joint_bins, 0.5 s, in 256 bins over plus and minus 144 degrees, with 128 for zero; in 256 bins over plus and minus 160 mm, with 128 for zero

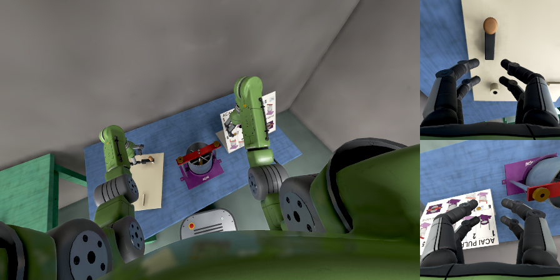R joints 4 -24 88 51 116 152 17, 472 -226 300, 0 0 -100, -9 100 0, 41, tips 18 -29 146, 18 28 146, -18 28 147, -18 -29 146. L joints 17 8 42 33 31 -101 9, 536 336 88, -1 -1 -100, -100 10 1, 37, tips 18 26 146, 18 -27 147, -18 -27 146, -18 26 146. Torso joints 810. Base. Camera 100 -14 900, 50 -11 -86, -21 -98 0

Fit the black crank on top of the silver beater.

128 128 128 128 128 128 128 82 128 128 128 128 128 128 128 128 128 128 128 128 128 134 119 124 124 137 124 75 128 128 128 128 128 128 128 128 128 128 128 128 128 128 128 128
